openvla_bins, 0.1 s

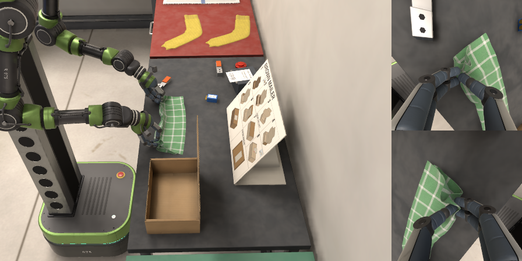R -163 46 1543, 38 65 66, -80 59 -13, 0, tips 0 -8 145, 12 4 146, -12 3 146. L -166 -142 1727, 38 65 66, 80 12 -58, 0, tips 0 11 145, 12 -2 145, -12 -1 146. Base. Camera 1151, -1 -70 -71

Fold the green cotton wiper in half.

128 128 128 128 128 128 0 128 114 133 128 141 131 128 141 131 128 128 128 128 128 128 0 128 141 132 128 115 130 128 114 130 128 128 128
